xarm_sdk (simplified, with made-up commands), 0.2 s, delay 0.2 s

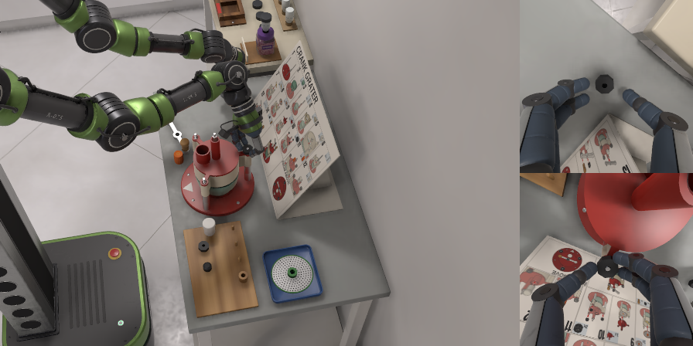R 610 0 159, 0 -1 -100, -50 87 0, 22, tips 0 -20 144, 12 17 146, -12 22 146. L 626 325 46, 0 0 -100, 87 49 0, 42, tips 0 30 146, 12 -30 147, -12 -29 146. Base. Camera 407 -1062 1570, 13 56 -82, 98 -20 2
right.set_servo_cartesian([610.5, 0.3, 158.9, -179.8, -0.2, -150.0])
right.set_gripper_position(151)
right.move_thumb(0.0, -20.2, 144.4)
right.move_index(11.5, 16.7, 145.5)
right.move_middle(-11.5, 21.9, 146.4)
left.set_servo_cartesian([625.9, 324.7, 45.7, 179.8, 0.0, 119.2])
left.set_gripper_position(286)
left.move_thumb(0.0, 30.2, 145.8)
left.move_index(11.5, -29.5, 146.5)
left.move_middle(-11.5, -29.3, 146.3)
base.move(0.0, 0.0, 0.0)

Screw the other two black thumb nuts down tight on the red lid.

right.set_servo_cartesian([605.4, -25.5, 189.7, -179.7, -0.2, -146.6])
right.set_gripper_position(280)
right.move_thumb(0.0, -29.5, 145.2)
right.move_index(11.5, 28.6, 146.4)
right.move_middle(-11.5, 29.4, 146.2)
left.set_servo_cartesian([626.0, 324.8, 45.9, 179.8, 0.0, 119.2])
left.set_gripper_position(287)
left.move_index(11.5, -29.6, 146.4)
left.move_middle(-11.5, -30.0, 146.2)
base.move(-0.1, -0.1, 0.0)
